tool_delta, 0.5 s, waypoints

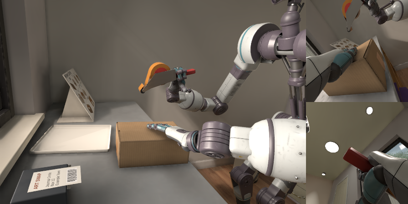R 165 91 894, 20 -8 -98, -31 -95 1, 30, tips 3 -3 151, 30 46 83, 8 48 79. L 82 360 634, -27 90 34, 55 44 -72, 34, tips 66 -129 92, 38 -177 119, 6 -190 126. Base. Camera 1177, 2 25 97, 100 -7 0

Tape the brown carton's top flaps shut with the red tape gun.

R475532605490498521502t500499500i499501496m500502500 L499506508495500500485t501501501i499503503m498509509 B500500500
